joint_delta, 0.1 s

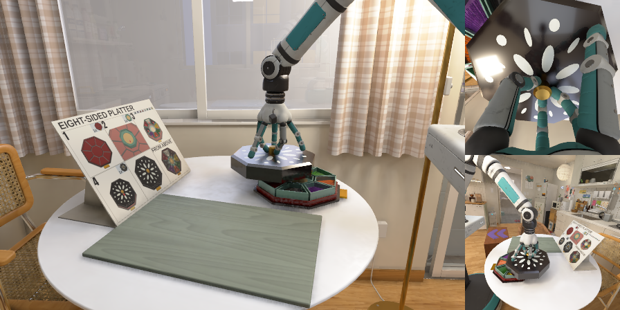R joints 24 32 102 0 45 22, 556 -218 853, 1 0 -100, 69 -72 1, 23, tips 0 -18 146, 100 -33 140, 12 17 146, -12 17 147, -92 -30 144. Torso joints 616. Base. Camera 385 729 1138, 30 -91 -30, -95 -30 -2

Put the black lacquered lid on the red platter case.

R502440604500460498485t500527481i501500500m485479484r515478484l501500501 B500500500
